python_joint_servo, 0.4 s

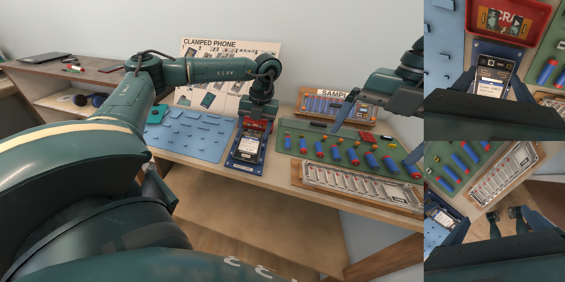R joints 111 2 -90 66 -70 99 -115, 479 38 175, 0 0 -100, 0 -100 0, 110. L joints 99 55 -96 94 -85 91 -114, 489 302 43, 0 1 -100, 46 -89 -1, 76. Torso joints 242. Base. Head 48 40. Camera 86 63 379, 51 57 -64, 74 -67 0
right.servo_j([1.945, 0.043, -1.578, 1.160, -1.229, 1.726, -2.000])
right.gripper.move(0.110)
left.servo_j([1.721, 0.962, -1.671, 1.640, -1.491, 1.593, -1.990])
left.gripper.move(0.076)
torso.move(0.242)
base.move(0.000, 0.000, 0.000)
head.move(0.839, 0.699)

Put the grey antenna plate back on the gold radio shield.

left.servo_j([1.731, 0.960, -1.665, 1.634, -1.485, 1.608, -1.993])
